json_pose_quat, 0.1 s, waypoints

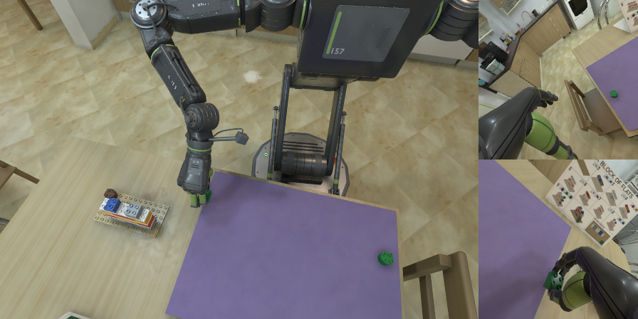R 443 -368 60, 0 -1 -100, 99 -11 0, 26, tips 15 28 124, 24 68 125, 6 68 124, -10 43 56, -22 42 51. L 446 285 305, 0 0 -100, -100 0 0, 96, tips 15 12 123, 21 -106 124, 4 -106 125, -13 -107 122, -28 -104 102. Base. Camera 746 -232 738, -53 -7 -85, -11 99 -1
{"right": {"position": [0.443, -0.368, 0.060], "rotation": [0.003, 0.745, 0.667, -0.002], "gripper": 0.026, "thumb": [0.015, 0.028, 0.124], "index": [0.024, 0.068, 0.125], "middle": [0.006, 0.068, 0.124], "ring": [-0.010, 0.043, 0.056], "little": [-0.022, 0.042, 0.051]}, "left": {"position": [0.446, 0.285, 0.305], "rotation": [0.002, 0.707, -0.707, 0.001], "gripper": 0.096, "thumb": [0.015, 0.012, 0.123], "index": [0.021, -0.106, 0.124], "middle": [0.004, -0.106, 0.125], "ring": [-0.013, -0.107, 0.122], "little": [-0.028, -0.104, 0.102]}, "base": [0.000, 0.000, 0.000]}

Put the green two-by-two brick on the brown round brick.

{"right": {"position": [0.433, -0.470, 0.064], "rotation": [0.006, 0.726, 0.687, -0.002], "gripper": 0.010, "thumb": [0.018, 0.058, 0.112], "index": [0.022, 0.052, 0.120], "middle": [0.005, 0.053, 0.119], "ring": [-0.011, 0.044, 0.055], "little": [-0.021, 0.042, 0.051]}, "left": {"rotation": [0.000, 0.707, -0.707, -0.001]}, "base": [0.000, 0.001, 0.000]}
